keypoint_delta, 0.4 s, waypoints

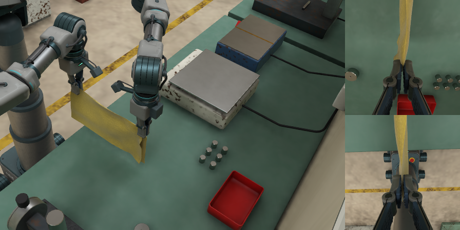R -210 769 819, 1 100 0, -57 1 -82, 3. L 3 771 667, 1 100 -1, 56 0 83, 2. Base. Camera 941, 8 72 69, 99 -11 0

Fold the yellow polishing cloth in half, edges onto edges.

R500500500497500496502500503 L500499500497501496503501504
